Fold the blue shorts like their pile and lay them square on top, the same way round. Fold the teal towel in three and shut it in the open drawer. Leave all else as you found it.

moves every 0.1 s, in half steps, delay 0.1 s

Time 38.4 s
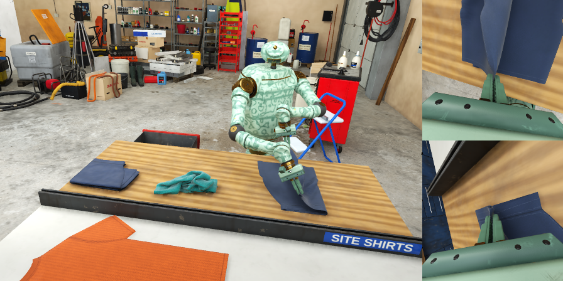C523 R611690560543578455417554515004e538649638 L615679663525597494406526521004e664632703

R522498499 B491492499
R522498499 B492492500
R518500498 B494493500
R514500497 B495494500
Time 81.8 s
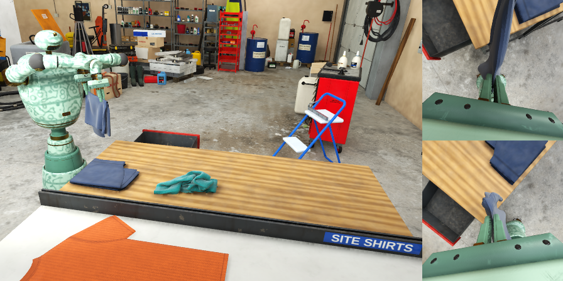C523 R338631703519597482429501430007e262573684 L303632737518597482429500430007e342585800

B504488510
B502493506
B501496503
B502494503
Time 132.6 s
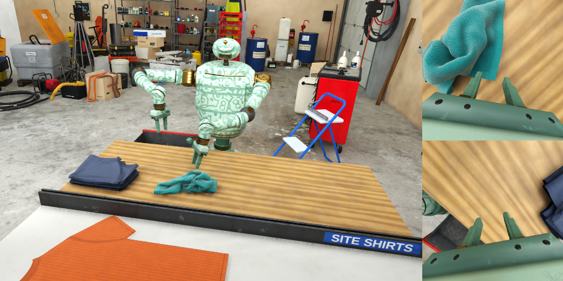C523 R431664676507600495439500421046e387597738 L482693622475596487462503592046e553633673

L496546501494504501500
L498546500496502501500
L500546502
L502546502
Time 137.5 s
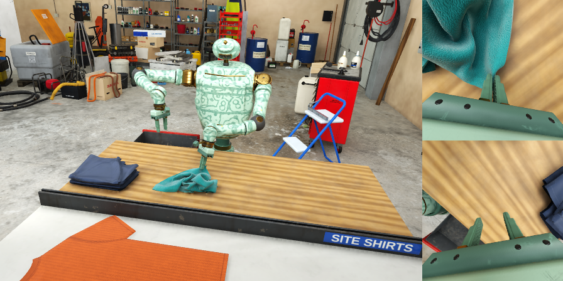C523 R431664676507600494439500421046e387597738 L492704639480595477454512588004e571648676

L555498567499486494500
L555498563501486496500
L555500561502488498500
L556500557502490500500
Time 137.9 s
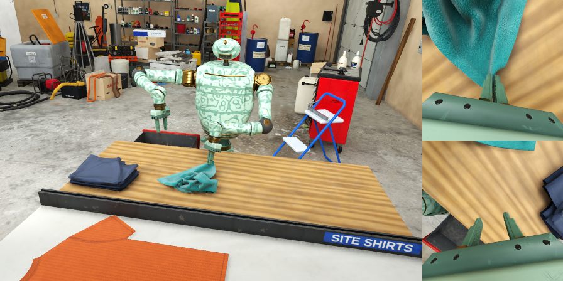C523 R431664676507600494439500421046e387597738 L501704651484595474447514584004e583652678

L558500557502490500500
L560500555504490499500
L561500552504492501500
L563500552504492501500
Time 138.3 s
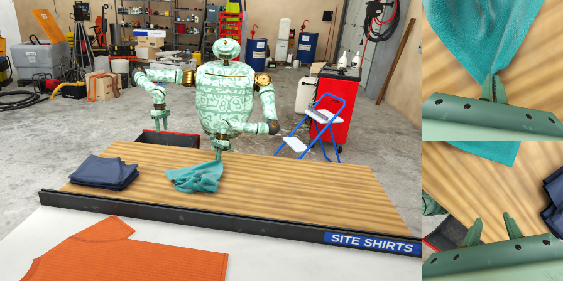C523 R431664676507600494439500421046e387597738 L513704663486596475441513580004e595655682

L563500550502492502500
L560500544502492500500
L553500537502492500500
L546500530502494500500
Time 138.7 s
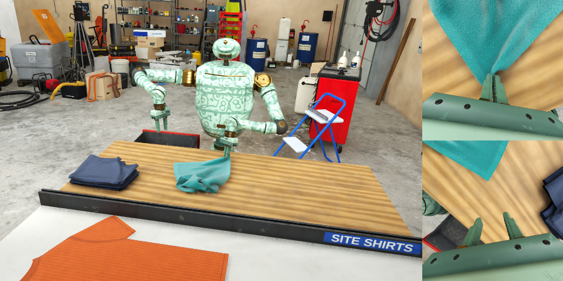C523 R431664676507600494439500421046e387597738 L527704674486596476436510576004e608656687

L535500524502496500500
L520500513
L506500503500498500500
L500500500
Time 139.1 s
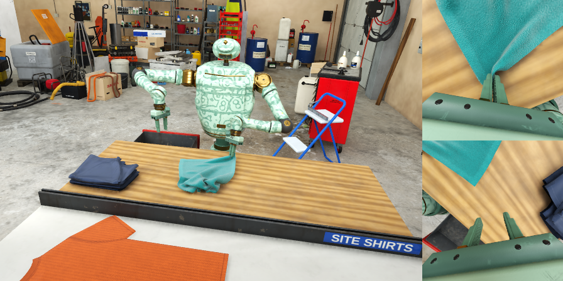C523 R431664676507600494439500421046e387597738 L535704679486596477434509575004e615655690

hold
hold
E497506
E492514
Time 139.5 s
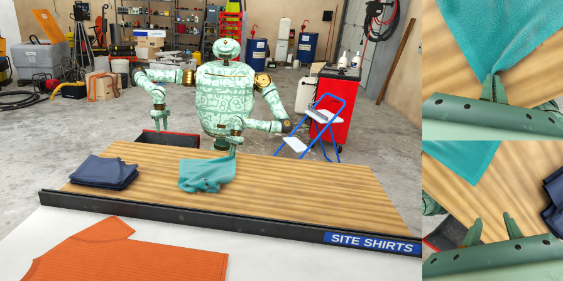C523 R431664676507600494439500421046e387597738 L535704679487596476434509574004e615655690

E490517
hold
hold
hold
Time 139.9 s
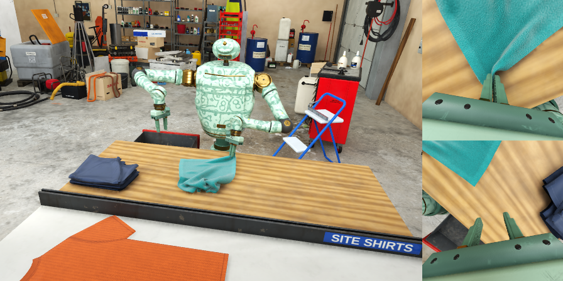C523 R431664676507600494439500421046e387597738 L535704679487596476434509574004e615655690

hold
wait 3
R512508500500494498500 L500498500500504500500
R524518500497486496500 L500500500500512502500
R536528498497478494500e506498477 L500500500502518502500
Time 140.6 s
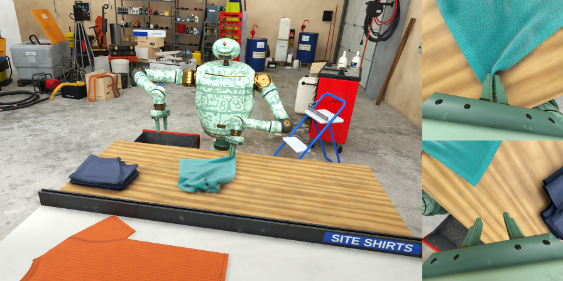C523 R432665676507600495440500420046e387597738 L535704679486596476435509575004e615655690

R544532497495474495500e509500472 L500500500502524500500
R548536496495472495500e509512470 L500500500502528500500
R548538498495472493500e509514470 L500502500500528502500
R548538498495472493500e511512468 L500502502500528502500
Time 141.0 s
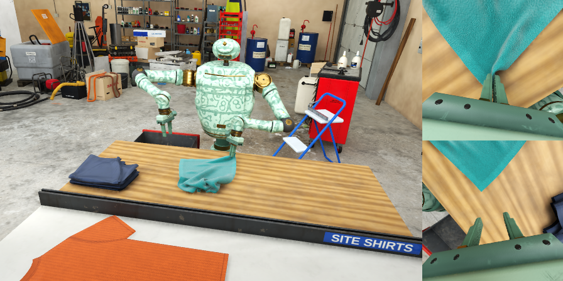C523 R440672675512599494455500411046e389598732 L535704679483596480448508585004e617653690

R548536496495470493500e513518467 L500502502502528500500e511486492
R548534496495472493500 L500500500502528500500
R548536498495472493500 L500500500502528500500
R548538498495472495500 L500502502500528502500
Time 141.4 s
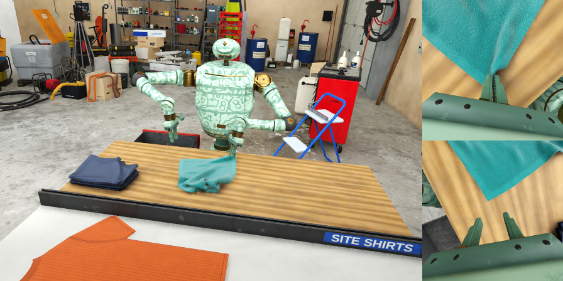C523 R449679674517598494472499404046e391601725 L535705679479596484463507593004e619650689

R546536498495472495500 L500500500500526502500
R544534498495474493500 L500500500500524500500
R538530499497476492500 L500500500502524500500
R532524499497482494500 L500500502502520500500
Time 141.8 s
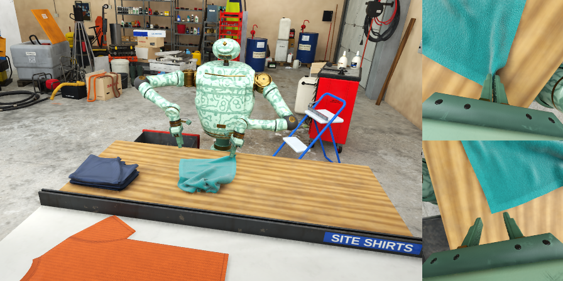C523 R460688674523597495494496400046e395606718 L535705679475596489484507599004e621649688

R524518498497486496500 L502500502500514500500
R512510500 L502500502500508500500
R504502501
hold
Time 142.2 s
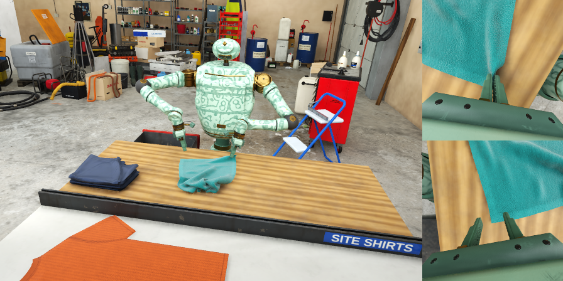C523 R465692673526596496505494400046e397609714 L535705679475596493494506600004e621648688

hold
R498508500 L500500500
R494520499
R492532499500502500500
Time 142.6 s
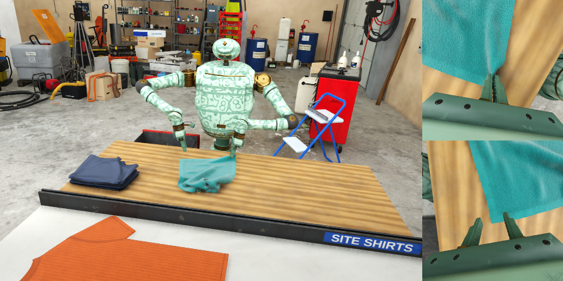C523 R465693673527596496505494400046e397609714 L535705679474596493495506600004e621648688

R492538499498504500500
R494542501498504500500
R496542501500504500500
R498544500
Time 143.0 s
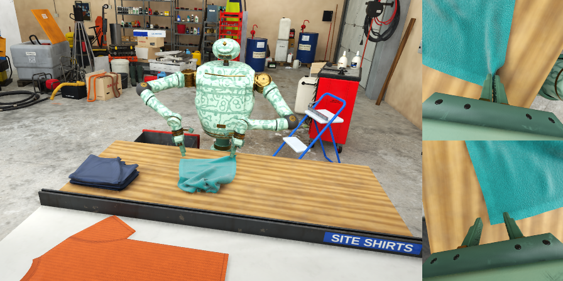C523 R464701673526596495502494400046e398614714 L535705679474596493495506600004e621648688

R500542500
R500534500
R500522500e507508493
R500510500
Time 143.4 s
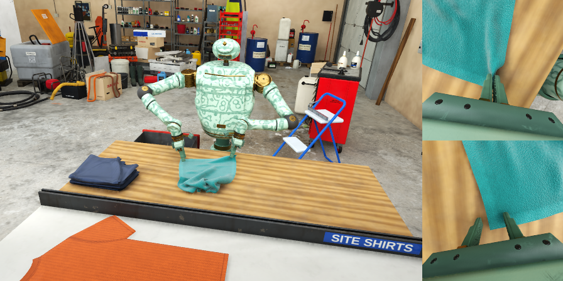C523 R464709673527596495502494400046e400618713 L535705679474596493495506600004e621648688

hold
R500504502
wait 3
R500506502500500502494
hold
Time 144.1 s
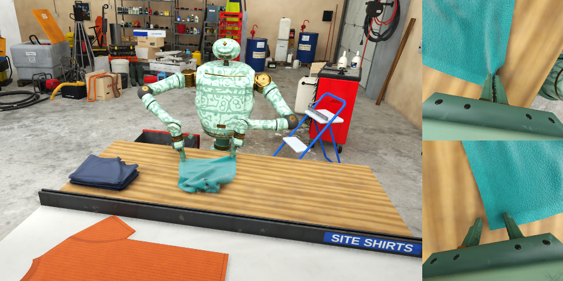C523 R464710673526596494502494400046e400618713 L535705679474596493495506600004e621648688

hold
R500506500502500500496
hold
R500506502500500500496
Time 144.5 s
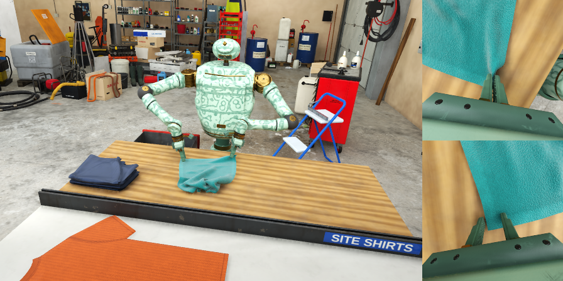C523 R464710673526596494502494400036e400618712 L535705679474596493495506600004e621648688

hold
R501506504502500500497
hold
R501506504502500500497
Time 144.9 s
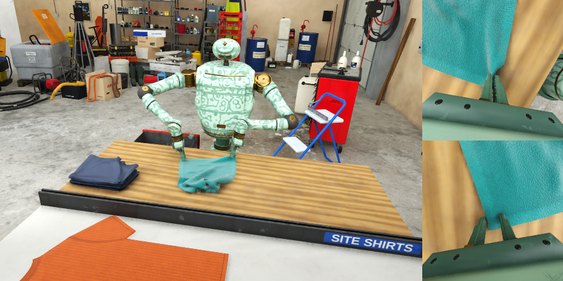C523 R464710672526596494502493400029e400618712 L535705679474596493495506600004e621648688

hold
R499506504502500500496
hold
R501506504502500500497
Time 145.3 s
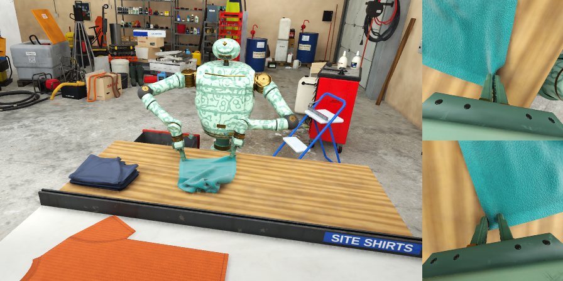C523 R464710672526596493502493400023e400618713 L535705679474596493495506600004e621648688

hold
R499506506502500500497
hold
R501506504502500502491
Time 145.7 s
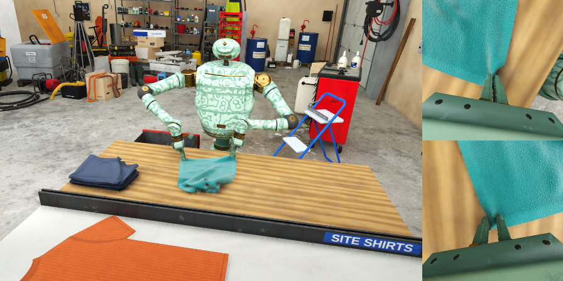C523 R464710672526596493502493400018e400618713 L535705679474596493495506600004e621648688

R501506504502500502491
R499508504502500500495
hold
hold
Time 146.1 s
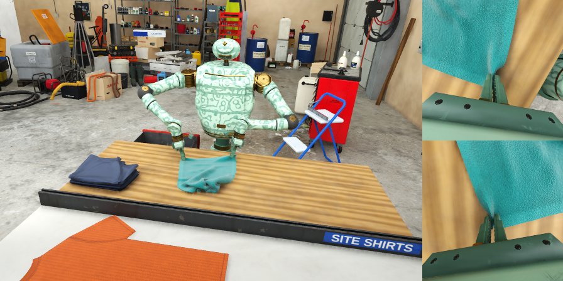C523 R464710672526596493501493400005e400618713 L535705679474596493495506600004e621648688

hold
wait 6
R501486504502498502500 L500488498498500500500
R502462502500494500500 L501474494496498501500
R505434495494492499500 L504458487494498499500
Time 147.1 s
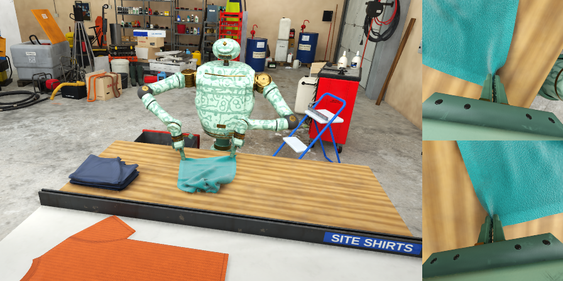C523 R463709673526596494502493400004e400618713 L535705679474596492495506600004e622647687

R505418491492494499500 L507448485492500499500
R504412487490498500500 L506436479490502500500
R505412483490502500500 L505430473487504498500
R504414477488504500500 L506424464487506498500
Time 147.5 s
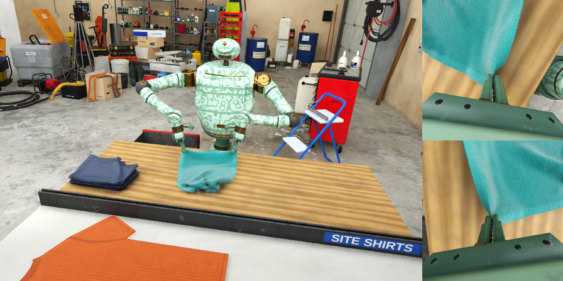C523 R464695671527596490506488401004e397610716 L536696676474596488494511599004e623642685

R504418475486506500500e495458507 L505420461486506500500
R505416471486506500500 L505414457486506500500
R505416471486506500500 L506412454486506498500
R505418469486506498500 L506410452486506498500
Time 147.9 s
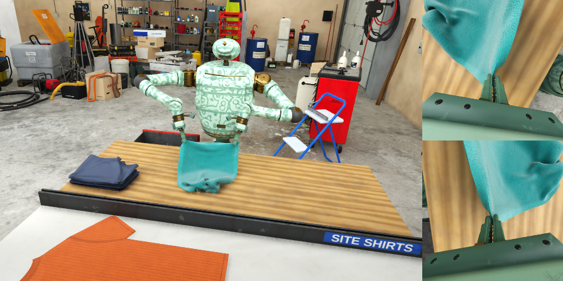C523 R465675666526594479502478402004e395602718 L537677667474594478498522598004e624633679

R502418467486506498500 L506410452486506500500
R504418467486506500500 L504414455486506500500
R506416466486506500500 L504414455486506500500
R506418466486504500500 L506416454486506500500
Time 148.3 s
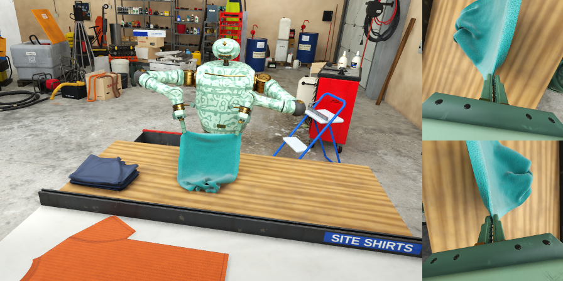C523 R466657659525592469498468405004e395595719 L538658657473592470502531595004e625621675

R504418465484504501500 L506416452484504501500
R504420465484504501500 L506418454484504501500
R506418464484504501500e511462496 L504418455484504501500
R508418464484504501500 L506418452484504501500
